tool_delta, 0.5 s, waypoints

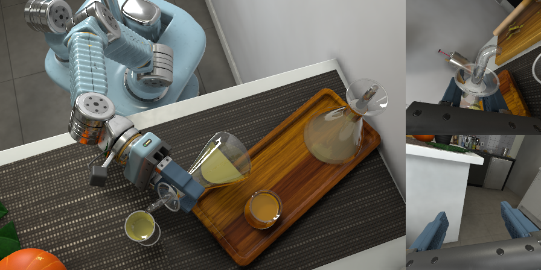R -675 858 625, -4 19 -98, -93 -37 -4, 94. L -20 670 134, 79 7 -61, -30 91 -28, 34. Camera 1788, 0 94 34, 100 0 0

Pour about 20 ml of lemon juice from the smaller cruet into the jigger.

R500500500500500500500 L458463514478513470490
